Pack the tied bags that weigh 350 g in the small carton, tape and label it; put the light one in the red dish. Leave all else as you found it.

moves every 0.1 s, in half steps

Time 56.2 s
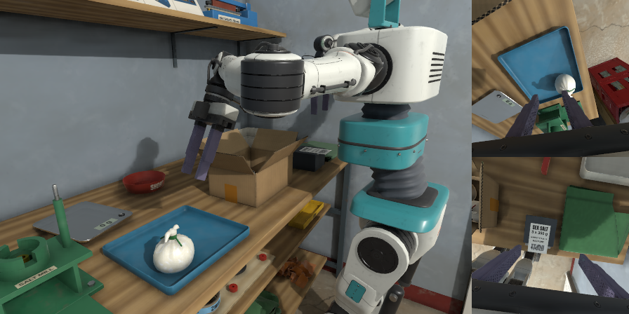C516 R587541555500600500556500583128e660465572 L473557408467590471566500425052e513503355

L487514460500466500500
L487514460498464501500
L489514459498464501500
L489514459500464500500
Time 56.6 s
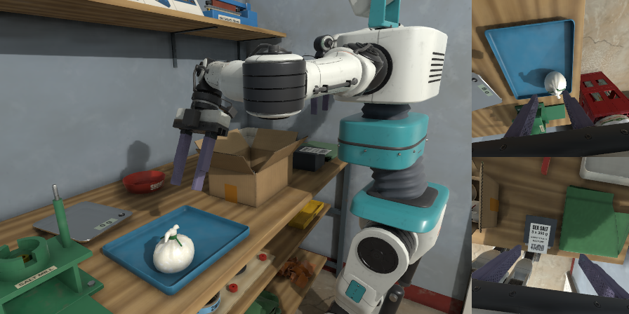C516 R587541555500600500556500583128e660465572 L470560399477590463584500446055e514503354

L487514460500464500500
L488512462500468500500
L494508477501480502500
hold
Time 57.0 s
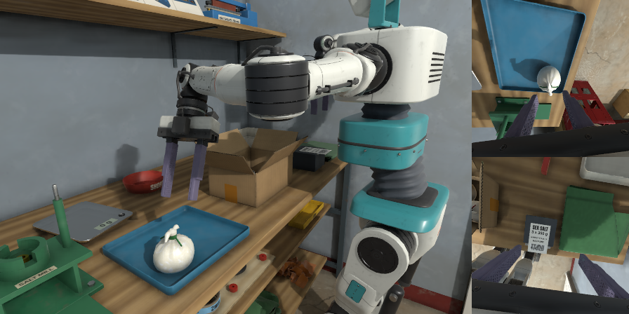C516 R587541555500600500556500583128e660465572 L468563391486590459594500466055e515504354

hold
hold
L491530486
L484558474
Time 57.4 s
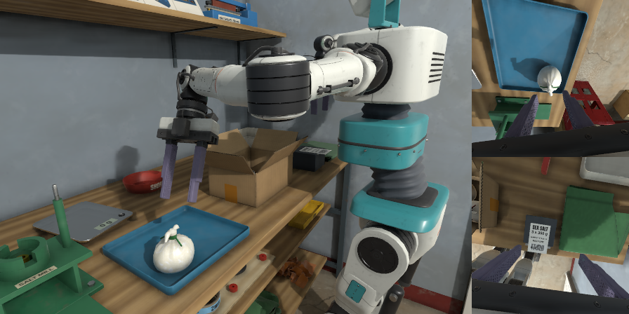C516 R587541556500600500556500583128e660465572 L467565390485590459594500467055e515504353

L487562471
L491552476
L492544479
L492538484
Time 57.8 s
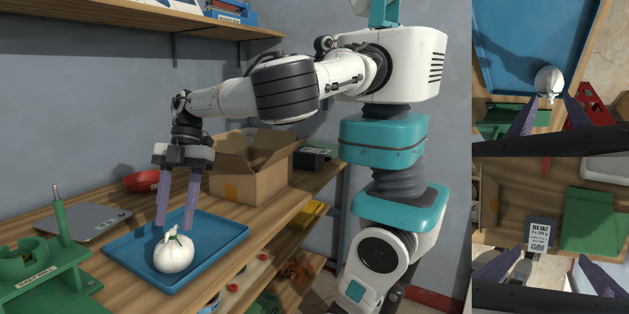C516 R587541555500600500556500583128e660465572 L465577385485590459594500467055e517505352

L496524489
hold
L500500500500500500500
L500500500500500500460
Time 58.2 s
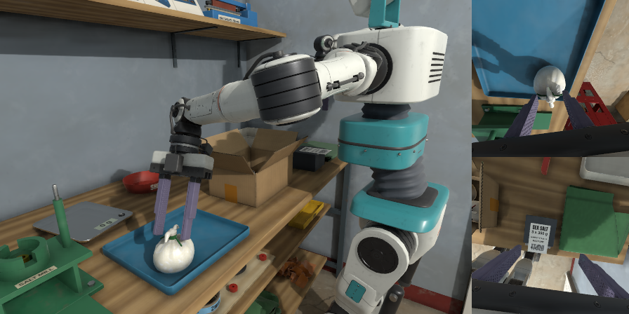C516 R587541555500600500556500583128e660465572 L464580383485590459594500467055e518505352

L500500500500500500460
L500500500500500500460
hold
hold
L500500500500500500464
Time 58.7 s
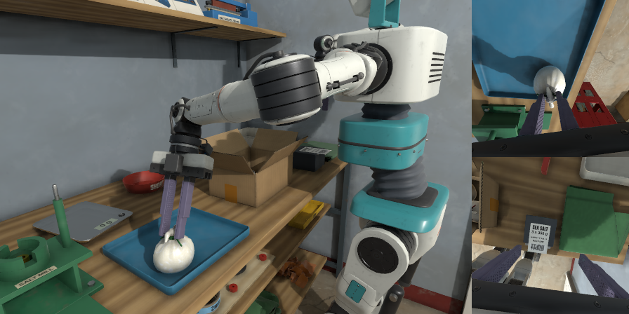C516 R587541555500600500556500583128e660465572 L464580383485590459594500467019e518505352

hold
hold
hold
hold
L500488500
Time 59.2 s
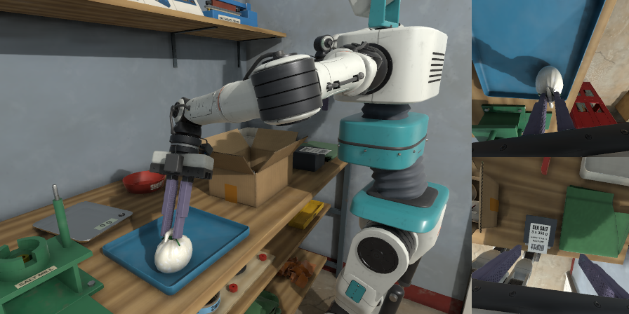C516 R587541555500600500556500583128e660465572 L464580383485590459594500467017e518505352

L497474503500504500500
L485460512500516500500
L473454519498528501500
L462466525498534501500
